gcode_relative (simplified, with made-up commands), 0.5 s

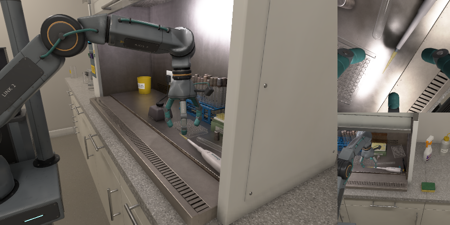R 237 582 59, 8 -1 -100, -3 -100 0, 85, tips 0 -51 148, 44 25 149, -44 25 149. Camera 777 222 323, -82 47 -32, 50 87 -1

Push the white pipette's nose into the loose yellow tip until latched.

G91 G1 X0.0 Y0.0 Z0.0 A0.0 B0.0 C0.0 S142.1
M100 (thumb) 0.0 -6.1 -1.8
M100 (index) 7.2 4.9 -2.0
M100 (middle) -7.5 4.9 -2.0
